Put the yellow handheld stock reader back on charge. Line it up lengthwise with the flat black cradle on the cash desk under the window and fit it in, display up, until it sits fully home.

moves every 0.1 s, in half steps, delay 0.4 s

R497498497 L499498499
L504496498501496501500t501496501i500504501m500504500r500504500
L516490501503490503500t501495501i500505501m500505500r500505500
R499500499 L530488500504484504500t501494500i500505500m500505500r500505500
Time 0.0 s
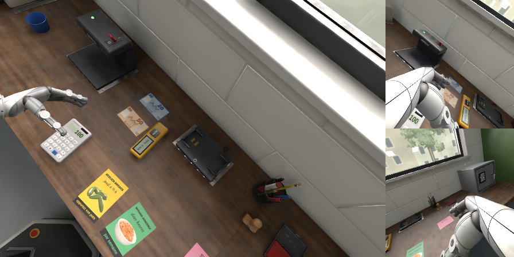C564 R476622165506561579600496495104t509490633i525612635m507613635r489613631e441645057 L438639317585547476488474404104t509510633i525388635m506387635r489387631e334674305

L541490497506480508500t501496500i500504500m500505500r500505500
L551492495508474510500t500495501m500502500e562432572
L558496493509470511500t500481501i500511501m500507500r500502500e564396585
L562504488509468511500t500496500i500502500m500501500e572366587
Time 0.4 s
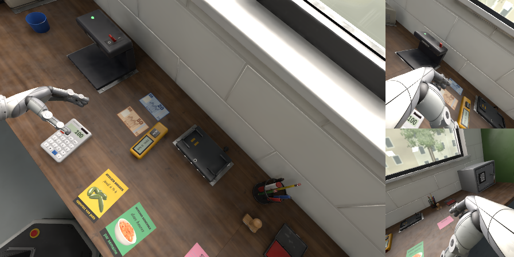C564 R476622165506561579600496495104t509490633i525612635m507613635r489613631e441645057 L441638318586549483494475403096t510504634i525393636m506392635r489392631e338670310

L560512484509468511500t500488500i500506501m500504500e589350578
L558520480509468511500t498511499i500494499m500498500e609342561
L557526479509470511500m500498500e627332539
L544524484508474510500e616360521
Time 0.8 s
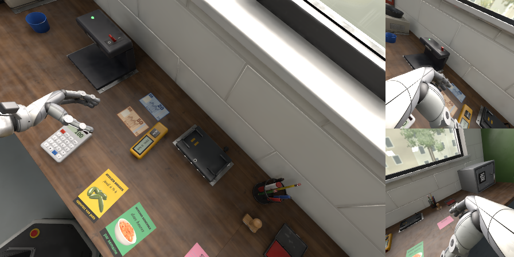C564 R476622165506561579600496495104t509490633i525612635m507613635r489613631e441645057 L454638318583555503516481403076t512491635i525401636m506398635r489395631e352650326

L525518490506480508500e589416503
L517514491502486507500t500501499e572452495
L515514489502490507500e562454494
L518516489503490506500e567444488
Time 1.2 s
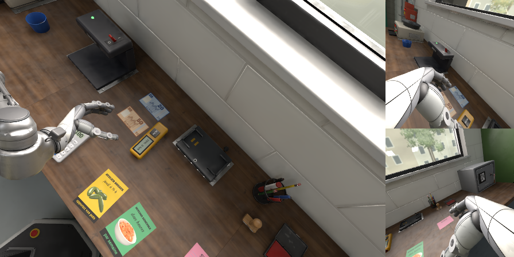C564 R476622165506561579600496495104t509490633i525612635m507613635r489613631e441645057 L466644315576559525538490408089t510501634i525396635m506396635r489395631e376618335

L517516491503490506500e566444484
R500498497 L514512491502490504500e557454484
L510514492500490506500e550456486
L510514492500490506500e553462483
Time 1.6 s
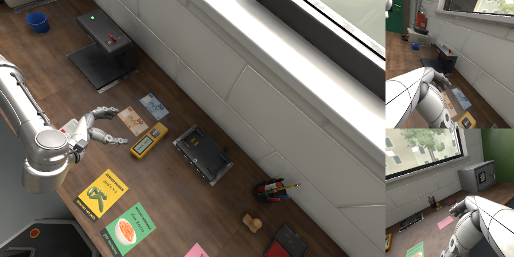C564 R476622165506561579600496495104t509490633i525612635m507613635r489613631e441645057 L470647314571561535548494412090t510502634i525395635m506396635r489395631e390607334

L511512494502490504500e556466480
L512512492502492504500e554470479
L512514492503490506500e557470476
L521528486505482507500e590472460
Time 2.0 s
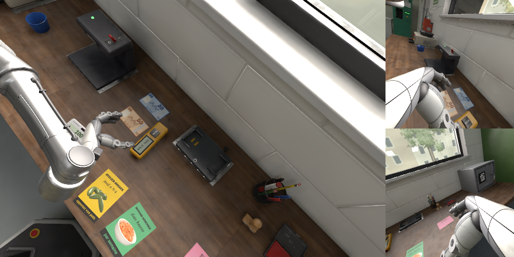C564 R476622165506561579600496495104t509490633i525612635m507613635r489613631e442645057 L473651313566563541555497417091t510502633i525395635m506396635r489395631e402597331

L532538483508474510500e616474443
L536538484509472511500e614488439
L529536486508476510500e591502447
L518530489505480507500e567508458
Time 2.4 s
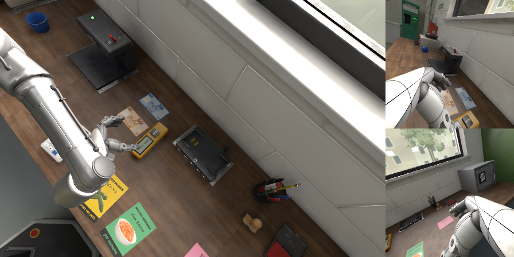C564 R476622165506561579600496495104t509490633i525612635m507613635r489613631e441645057 L476655312560564549563501422091t510502633i525395635m506395635r489395631e415591325

L511522494504486504500e548508468
L506512497503492503500
hold
hold
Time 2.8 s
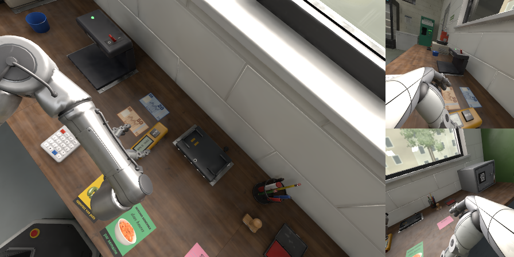C564 R476622164506561579600496495104t509490633i525612635m507613635r489613631e442645057 L482663309546564562576509435091t510502633i525395635m506396635r489395631e435589314

hold
hold
hold
L497496497
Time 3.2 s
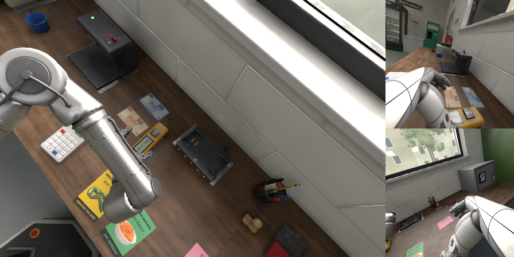C564 R476622164506561579600496495104t509490633i525612635m507613635r489613631e442645057 L483665309542564564578511438091t510502633i525395635m506395635r489395631e438590312

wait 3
L505508510497500500500t501495500i500503500m500503500r500503500e505494494
L514520521493500502500t501492500i500507500m500507500r500507500e508490491
L520532529488498505500t502490500i500510500m500510500r500510500e509488490
L521538530485498505500t501494500i500510500m500511500r500511500e507494493
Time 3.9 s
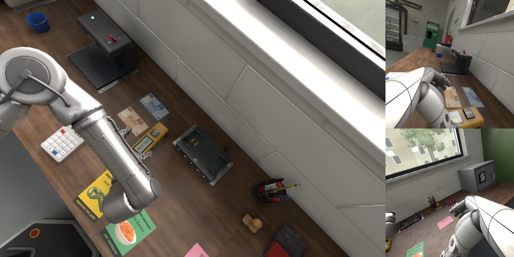C564 R476622165506561579600496495104t509490633i525612635m507613635r489613631e442645057 L483665309543564564578511438091t510502633i525395635m506395635r489395631e438590312

L518540527486500504500t501494500i500505500m500505500r500505500
L514540523489500503500t500499500i500501500m501500500r500504500
L509536517493500502500t501488500i500506500m500502500
L508530510t500499500i500501500m500502500
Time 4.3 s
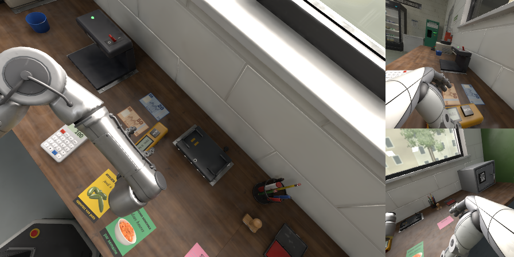C564 R476622165506561579600496495104t509490633i525612635m507613635r489613631e441645057 L487671314540569561578509438073t511493633i525404635m506404635r489403631e439588310

L503520506t500492500i500504500m500503500
L501512501t499504500i500499500m500501500
Lt500503500
hold
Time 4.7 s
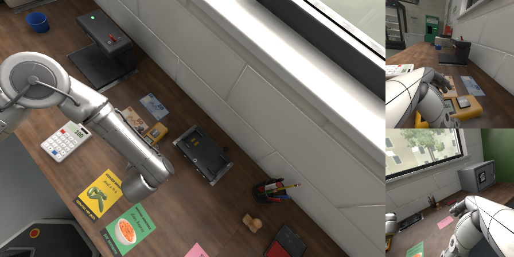C564 R476622165506561579600496495104t509490633i525612635m507613635r489613631e442645057 L490679318539573556578506438061t513486634i525410635m507408635r489409631e440592310

L497498500
hold
Lt500498500i500502500m500502500r500502500
Lt501494500i500505500m500505500r500505500
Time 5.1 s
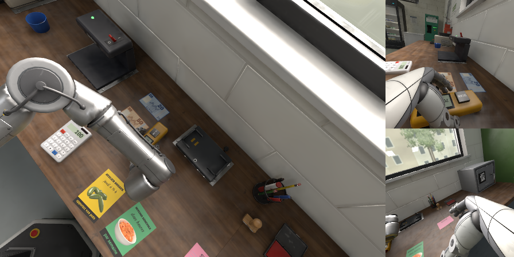C564 R476622165506561579600496495104t509490633i525612635m507613635r489613631e442645057 L491682319539573556578506438062t512488634i525410635m507410635r489409631e441593310

Lt501491500i500508500m500508500r500509500
Lt502490501m500510500r500511500
Lt500501500i501500500m500505500r500505500
L499498499t501485498i499508499m500503499r500501500
Lt503467492i499517497m500507497r500503499
Lt505454485i498524494m499511496r500505499
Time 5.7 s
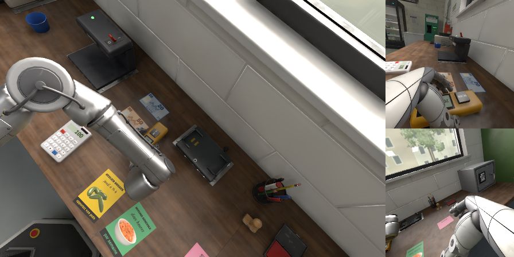C564 R476622165506561579600496495104t509490633i525612635m507613635r489613631e442645057 L490682319539573556578506438053t513484634i525415636m507415636r489415631e441593310

Lt504456486i498524494m499512496
Lt505456485i498527493m499515496
Lt504456485
Lt504456485
Lt504456485
L499496499t504456485
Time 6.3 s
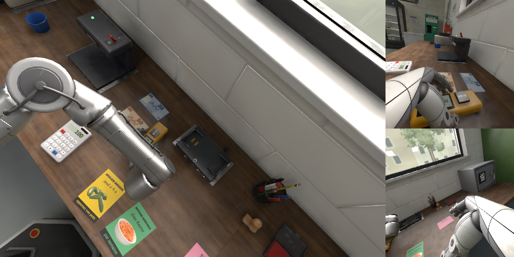C564 R476622165506561579600496495104t509490633i525612635m507613635r489613631e442645057 L491682319539573556578506438050t513482634i525416635m506416635r489417631e441593310

L499484499499502501500t504456485
L501468499499504501500t504456486i498526494
L507458498500512500500t504457486m500514497
L512454495501522499500t504457486
L521458495501530499500t504458487i498525495
L528462493500534500500t503460488i498524495m500513497
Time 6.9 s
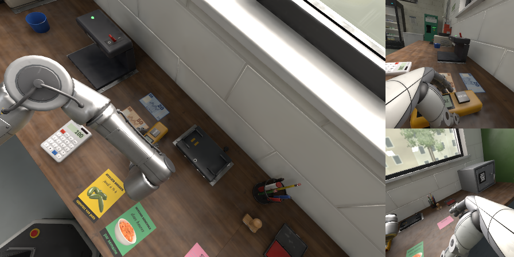C564 R476622165506561579600496495104t509490633i525612635m507613635r489613631e442645057 L491679319539574555577506436050t513482634i525416635m506416635r489417631e439591311

L532468494500536500500t503461488i498523495
L532474494500536500500t503462489m500512497r500505499
L532478494501536499500t503463489i498522495
L531482496501538499500t503463489
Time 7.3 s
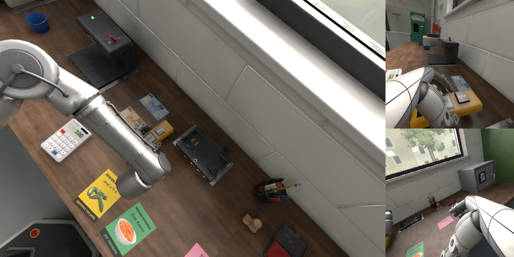C564 R476622165506561579600496495104t509490633i525612635m507613635r489613631e442645057 L496671318550574546563506422050t513482634i525416636m507416636r489417631e434586313

L531486496499538499500t503463490r500504500e478488510
L529488494499538499500t503462489i499522495
L529488494500538500500t503462489i499523495
L530490497500536500500t503462489r500505499
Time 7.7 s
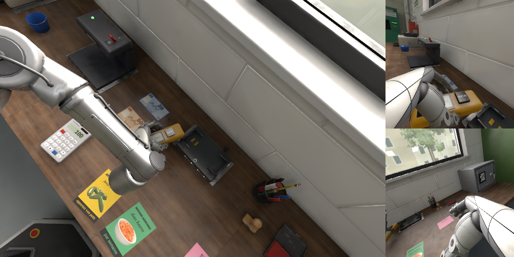C564 R476622165506561579600496495104t509490633i525612635m507613635r489613631e442645057 L504667316560574531539506408050t513483634i524416636m507416635r489417631e429583316

L531492496500536497500t503462489
L531492496500536497500t503462489i498522495
L531494496500538500500t503462489
L532494497500538500500t503462489
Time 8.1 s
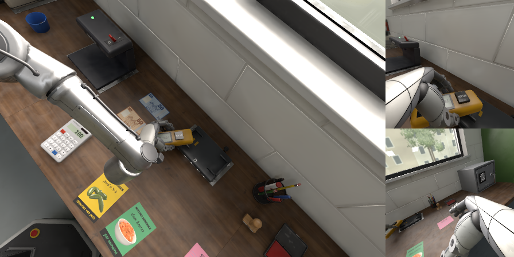C564 R476622165506561579600496495104t509490633i525612635m507613635r489613631e441645057 L512666315566574513513506401050t513483634i525416636m507416636r489417631e423581319

L532494497499538499500t503462489
L532496497499536499500t503462489
L534496495499536499500t503462489e501500499
L537498495500536500500t503462489
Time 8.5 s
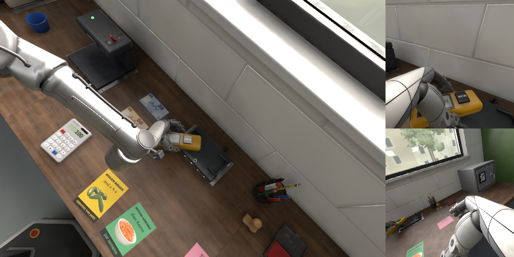C564 R476622165506561579600496495104t509490633i525612635m507613635r489613631e441645057 L519665314567574494485506401050t513483634i525416636m507416635r489417631e418581321

L539498495500538500500t503462489
L541500494499538499500t503462489
L544502494499536499500t503462489e532510488
L546506493499534499500t503462489
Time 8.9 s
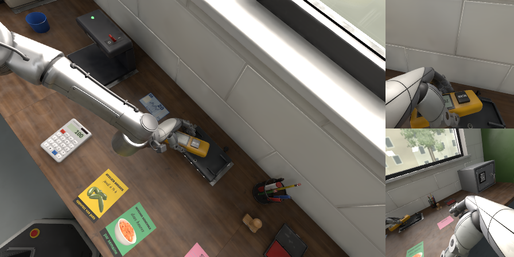C564 R476622165506561579600496495104t509490633i525612635m507613635r489613631e442645057 L527665312563574476459505409050t513483634i525416636m507416635r489417631e417582322

L546508493500530497500t503462489
L544506494500524497500t503462489
L534510493501514499500t503462489
L524510495501506499500t502462489
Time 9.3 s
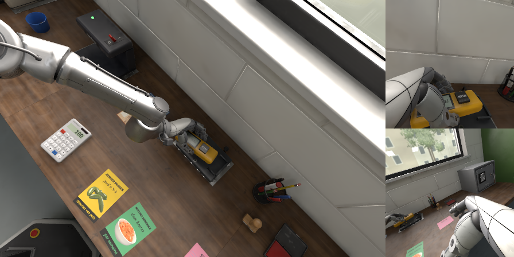C564 R476622165506561579600496495104t509490633i525612635m507613635r489613631e442645057 L537667310554574460436504423050t513483634i525416636m507416635r489417631e423582319

L510510498t502462489
Lt502462489
Lt502462489
Lt502462489
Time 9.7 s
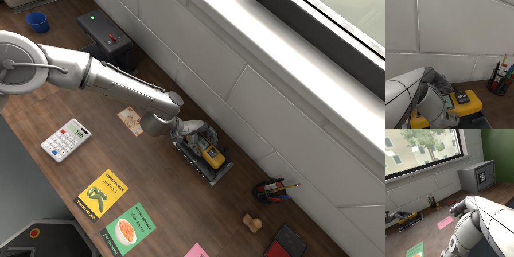C564 R476622164506561579600496495104t509490633i525612635m507613635r489613631e442645057 L544670309549574453427505432050t513483634i525416636m507416635r489417631e434582312

Lt502462489
Lt502462489
L496496496t502462489
Lt502462489
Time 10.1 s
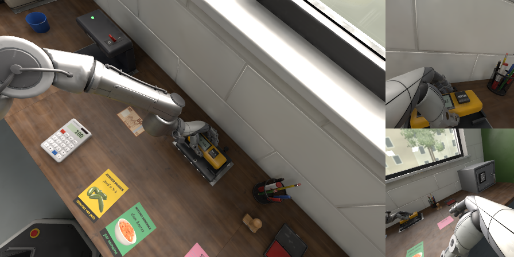C564 R476622165506561579600496495104t509490633i525612635m507613635r489613631e442645057 L545671309549573453427506432050t513483634i525416636m507416635r489417631e434583312

Lt502462489
Lt502462489
Lt502462489
Lt502462489
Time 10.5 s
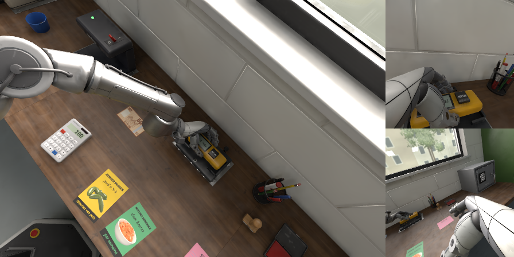C564 R476622165506561579600496495104t509490633i525612635m507613635r489613631e442645057 L545671309549574454427506432050t513483634i525416636m507416635r489417631e434583312

L497500497t502462489
L496506499t502462489
L497512500497500500500t502462489
L497514500t502462489
L497514497t502462489
L496510499t502462489
L496508499t502462489
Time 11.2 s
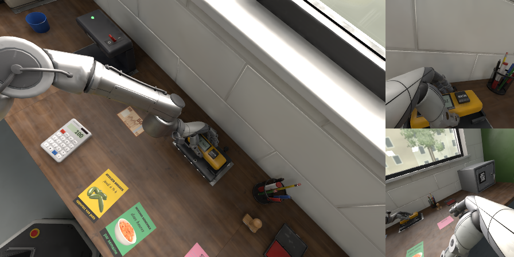C564 R476622165506561579600496495104t509490633i525612635m507613635r489613631e442645057 L545673309549574453427505432050t513483634i525416636m507416635r489417631e434584313

L497504497t502462489
L497502497t502462489
Lt502462489
L497500497t502462489r499504500
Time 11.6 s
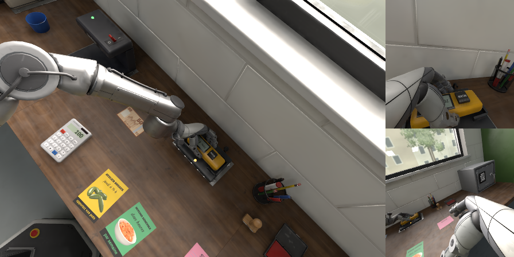C564 R476622165506561579600496495104t509490633i525612635m507613635r489613631e442645057 L545676309549573452427504432050t513483634i525416636m507416635r489417631e434588314

Lt502462489
Lt502462489
Lt501480497i499511499m500506499r500502500
Lt500500499i500501500m500501500r501500500
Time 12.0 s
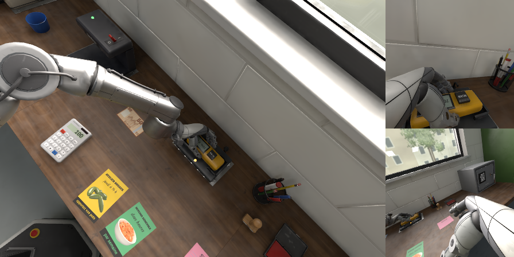C564 R476622165506561579600496495104t509490633i525612635m507613635r489613631e442645057 L545677309549573453427505432050t513483634i525416636m507416635r489417631e434588314

L497498497t500501500i500499500m500499500r500499500
L498496496
L497492497t500499500i500499500m500499500r500499500
L497488497t500499500i500499500m500498500r500498500
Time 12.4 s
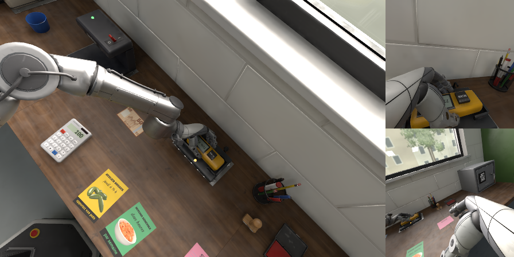C564 R476622165506561579600496495104t509490633i525612635m507613635r489613631e442645057 L545677309549573453427505431052t513484634i525416636m507416636r490416631e434588314

L494480497t500503500i500495500m500495500r500495500
L491470498t499507500i500492500m500492500r499492500
L484458497t499509500i500490500m500491500r499490500
L478446491t499508500i500490500m500490500r499489500
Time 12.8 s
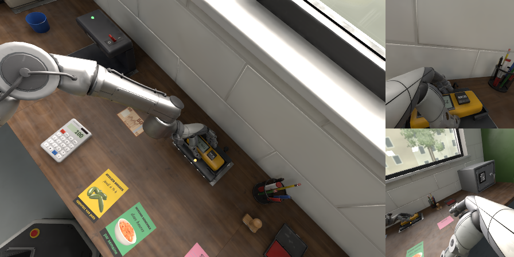C564 R476622165506561579600496495104t509490633i525612635m507613635r489613631e442645057 L545676309549573453427505431055t513486634i525414636m507414636r490415631e434587314

L470438486500500497500t499506500i500492500m500492500r500491500
L458432478498500493500i500496500m499496500r500496500
L446436470495500490500i499500500m499500500
L439442463494502489500r500501500
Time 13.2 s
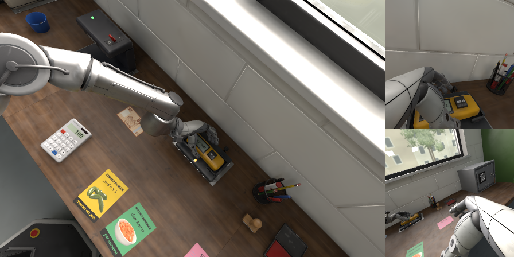C564 R476622165506561579600496495104t509490633i525612635m507613635r489613631e442645057 L542667309550573453427505431074t511494634i525403636m507404636r489404631e431579313

L442450463497502489500i500501500e421512537
L447460463497502492500
L457468467495502493500
L465478473497502494500
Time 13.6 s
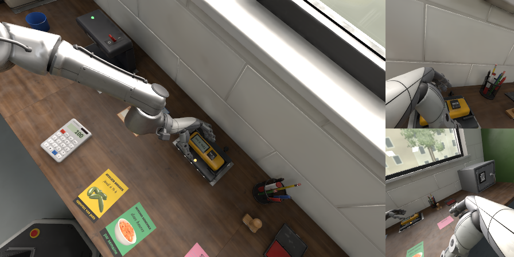C564 R476622165506561579600496495104t509490633i525612635m507613635r489613631e441645057 L532654303554568451428508431081t511498634i524400636m506401636r489400631e413578322

L475486483
hold
hold
hold
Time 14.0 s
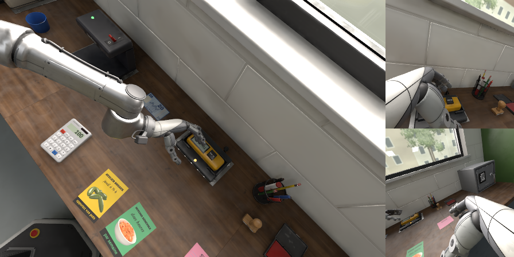C564 R476622165506561579600496495104t509490633i525612635m507613635r489613631e441645057 L523647297558564450428510431081t511498634i525400636m506401636r489400631e401580326

hold
hold
hold
hold
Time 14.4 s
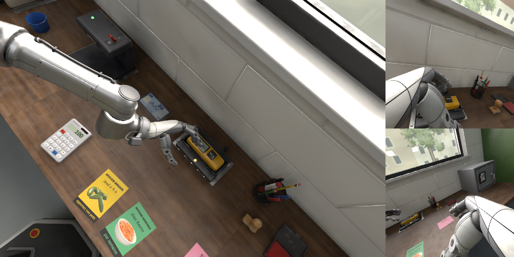C564 R476622165506561579600496495104t509490633i525612635m507613635r489613631e441645057 L522646296558564449428510431081t511498634i525400636m506401636r489400631e400580327

hold
hold
hold
hold
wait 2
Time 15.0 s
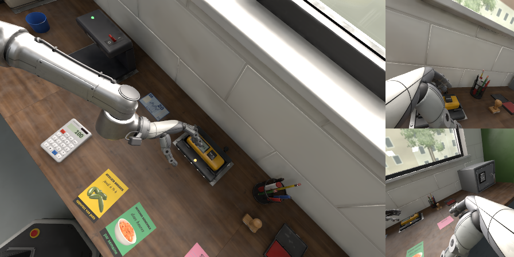C564 R476622165506561579600496495104t509490633i525612635m507613635r489613631e441645057 L522646296558564449428510431081t511498634i525400636m506401636r489400631e400580327

hold
hold
hold
hold
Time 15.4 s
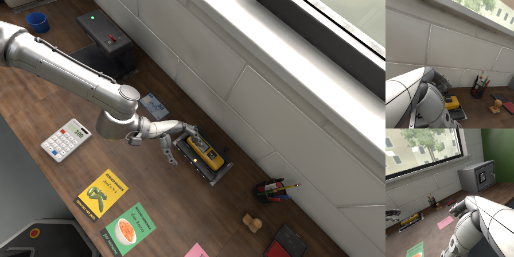C564 R476622165506561579600496495104t509490633i525612635m507613635r489613631e441645057 L522646296558564449428510431081t511498634i525400636m506401636r489400631e400580327

hold
hold
hold
hold
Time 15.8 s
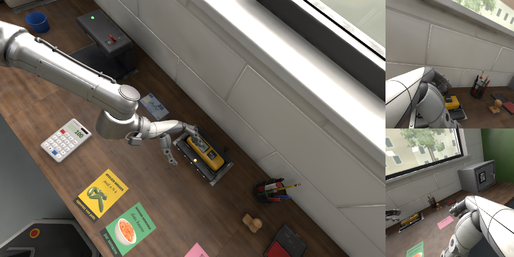C564 R476622165506561579600496495104t509490633i525612635m507613635r489613631e441645057 L522646296558564449428510431081t511498634i525400636m506401636r489400631e400580327

done
